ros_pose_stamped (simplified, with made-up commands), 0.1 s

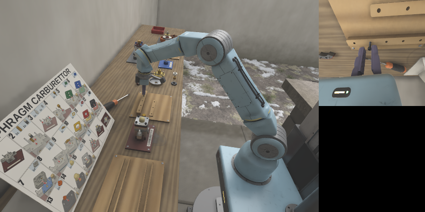R 591 -255 56, 0 -1 -100, -17 99 -1, 15. Camera 451 539 579, 5 -80 -60, -99 -13 8
pose: {position: {x: 0.5913, y: -0.2547, z: 0.0563}, orientation: {x: -0.085, y: 0.996, z: -0.004, w: 0.002}}
gripper: {position: 0.0150}

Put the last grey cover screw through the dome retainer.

pose: {position: {x: 0.5913, y: -0.2547, z: 0.0563}, orientation: {x: -0.090, y: 0.996, z: -0.004, w: 0.002}}
gripper: {position: 0.0070}
